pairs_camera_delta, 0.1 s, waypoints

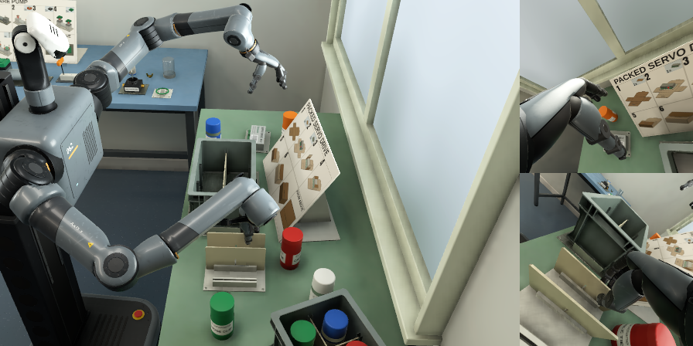R -36 177 1337, -4 79 61, -15 -61 78, 19, tips 17 29 123, 25 65 125, 6 65 124, -14 65 121. L 24 -283 1550, -5 79 62, -90 23 -37, 96, tips 17 13 122, 29 -106 123, 6 -107 125, -18 -107 121. Base. Camera 1894, 4 -79 -61

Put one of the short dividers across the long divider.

R: position x=+0 y=+6 z=+5 rotation rx=+0.0 ry=+0.1 rz=-0.1 grip=-11 thumb thumb_x=+0 thumb_y=+4 thumb_z=+0 index index_x=-1 index_y=-8 index_z=-1 middle middle_x=+0 middle_y=-5 middle_z=+0 ring ring_x=+0 ring_y=-5 ring_z=+0 | L: position x=+0 y=+0 z=+0 | base forward=+0 left=+0 turn_left=+0.0
